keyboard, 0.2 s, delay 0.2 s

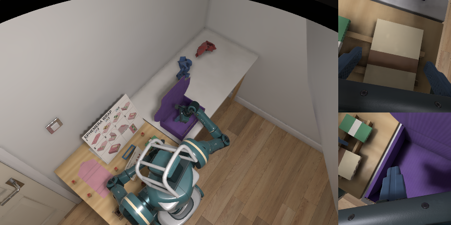R 80 1504 813, -50 87 -1, -2 0 100, 0. L 1 1621 622, 30 85 43, 82 0 -57, 110. Base. Camera 2461, 2 86 50, 100 -2 0

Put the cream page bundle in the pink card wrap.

L> f1 x32
